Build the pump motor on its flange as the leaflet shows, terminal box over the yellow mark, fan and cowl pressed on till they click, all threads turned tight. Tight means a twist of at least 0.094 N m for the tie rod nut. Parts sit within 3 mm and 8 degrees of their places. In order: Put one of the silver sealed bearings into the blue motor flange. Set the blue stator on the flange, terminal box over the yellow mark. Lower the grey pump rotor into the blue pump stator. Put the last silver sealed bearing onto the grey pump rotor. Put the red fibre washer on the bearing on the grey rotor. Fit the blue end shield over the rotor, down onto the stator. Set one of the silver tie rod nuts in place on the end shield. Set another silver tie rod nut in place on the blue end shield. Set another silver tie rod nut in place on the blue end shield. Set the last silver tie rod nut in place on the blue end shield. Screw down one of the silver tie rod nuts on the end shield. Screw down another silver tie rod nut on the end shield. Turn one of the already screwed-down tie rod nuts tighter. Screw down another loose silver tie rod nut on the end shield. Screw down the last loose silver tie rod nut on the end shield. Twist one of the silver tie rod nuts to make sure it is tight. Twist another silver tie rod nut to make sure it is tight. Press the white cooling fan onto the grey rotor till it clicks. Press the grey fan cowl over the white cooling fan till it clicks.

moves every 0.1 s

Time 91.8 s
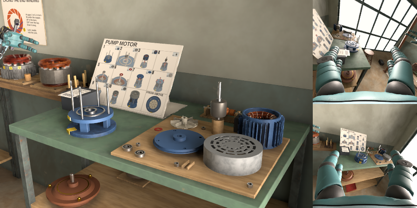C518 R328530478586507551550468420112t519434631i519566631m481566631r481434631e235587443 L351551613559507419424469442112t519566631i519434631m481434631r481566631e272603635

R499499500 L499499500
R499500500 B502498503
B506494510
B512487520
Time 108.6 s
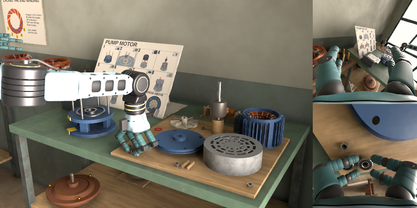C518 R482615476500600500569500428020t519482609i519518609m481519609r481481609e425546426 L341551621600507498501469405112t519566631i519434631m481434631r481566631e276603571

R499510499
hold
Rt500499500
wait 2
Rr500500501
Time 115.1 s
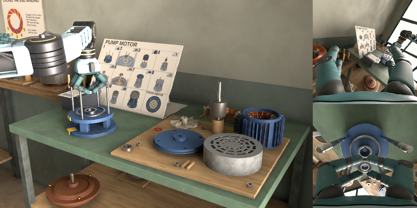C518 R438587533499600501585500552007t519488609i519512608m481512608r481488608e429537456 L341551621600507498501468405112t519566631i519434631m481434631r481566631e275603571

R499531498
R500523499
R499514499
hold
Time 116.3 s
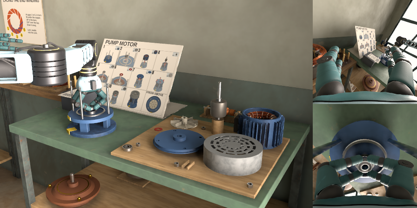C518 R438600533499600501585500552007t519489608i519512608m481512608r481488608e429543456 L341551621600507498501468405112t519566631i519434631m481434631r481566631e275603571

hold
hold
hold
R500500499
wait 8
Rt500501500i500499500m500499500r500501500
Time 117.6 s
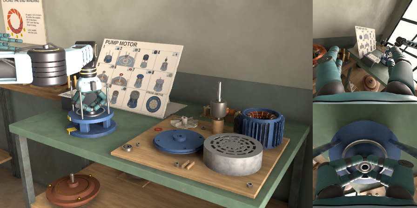C518 R438601533500600501585500552007t519489608i519512608m481512608r481488608e429543456 L341551621600507498501468405112t519566631i519434631m481434631r481566631e275603571

Rt500499500i500501500m500501500r500499500
R500501499t500498500i500503500m500503500r500497500
Rt500496500i500505500m500505500r500496500
Rt500496500r500495500
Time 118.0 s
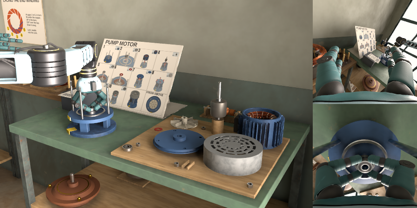C518 R438601533500600501585500552010t519487608i519513608m481513608r481487608e429543456 L341551621600507498501468405112t519566631i519434631m481434631r481566631e275603571

R499501499t500496500i500504500m500504500
hold
Rt500498500i500503501m500503501r500498501
Rr500498501
hold
R500495499r500498501
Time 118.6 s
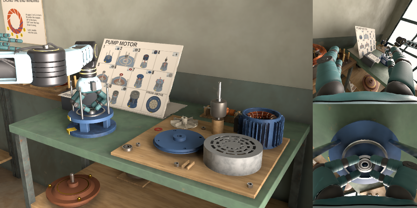C518 R438601533500600501585500552019t519482608i519518608m481518608r481483608e429543456 L341551621600507498501468405112t519566631i519434631m481434631r481566631e275603571

R500487499
R500475499m500500501r500499501
R499464499t500500501
R499459499
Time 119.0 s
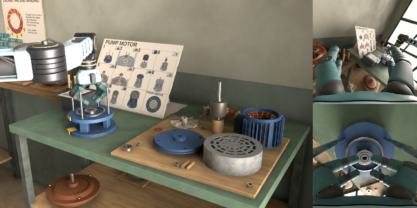C518 R438592533500600501585500552020t519482608i519519609m481519609r481481609e429540456 L341551621600507498501469405112t519566631i519434631m481434631r481566631e275603571

R499459499t500499501
R499469499
R500482499
hold
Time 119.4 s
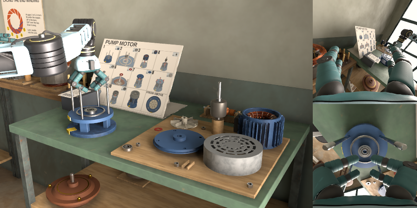C518 R438583533500600501585500552021t519481609i519519609m481518609r481481609e429536457 L341551621600507498501468405112t519566631i519434631m481434631r481566631e275603571

hold
hold
Rt500500501i500500501m500501501r500500501
Rt500494509i500506509m500507509r500494509
Rt500480519i500521520m500522520r500479520
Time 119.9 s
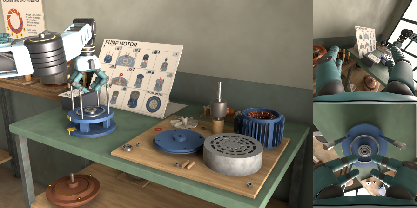C518 R438583533499600501585500552029t519477615i519522614m481522614r481478614e429536457 L341551621600507498501468405112t519566631i519434631m481434631r481566631e275603571

Rt500464520i500537521m500537521r500463521
Rt500461512i500539513m500539513r500461513
Rt500474503i500525504m500525504r500475504
Rt500488499i500514499m500514499r500486499
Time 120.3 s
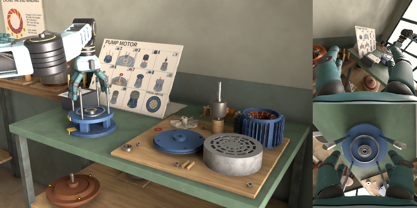C518 R438583533499600501585500552109t519436632i519561632m481562632r481439632e429536457 L341551621600507498501468405112t519566631i519434631m481434631r481566631e275603571

Ri500506499m500506499r500494499
hold
R499497499r500498500
R499487499
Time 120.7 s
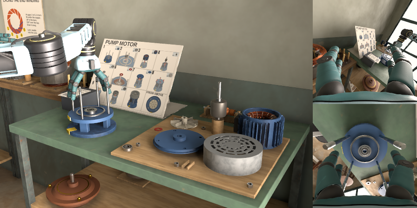C518 R438582533499600501585500552112t519434631i519566631m481566631r481434631e429536457 L341551621600507498501468405112t519566631i519434631m481434631r481566631e275603571

R500474498500501499500
R501461496502505496500
R503455492504510492500
R506458486506513489500
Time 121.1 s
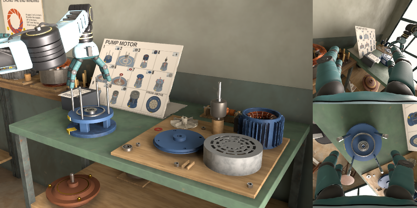C518 R439569532505600504589493546112t519434631i519566631m481566631r481434631e428531456 L341551621600507498501468405112t519566631i519434631m481434631r481566631e275603571

R510464480507515487500
R515472475509515486500
R518479472510515486500
R521486468510515486500
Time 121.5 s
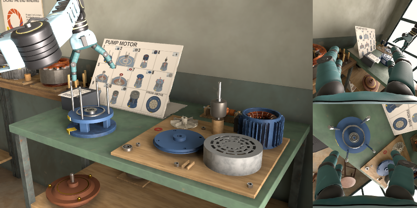C518 R445560524523596512593474527112t519434631i519566631m481566631r481434631e428528445 L341551621600507498501468405112t519566631i519434631m481434631r481566631e275603571

R523490465510515486500
R526495462511515487500
R529500460512515488500
R533505457513516490500
